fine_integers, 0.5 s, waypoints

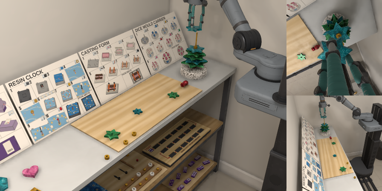R 624 -241 311, 0 1 -100, 25 -97 -1, 57. Base. Camera -415 1504 1075, 54 -66 -52, -78 -63 1
62376,-24069,31138,-31084,-4009,56,5725,0,0,0

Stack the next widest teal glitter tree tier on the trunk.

61838,-26944,28561,-31106,-4011,14,5192,0,3,0
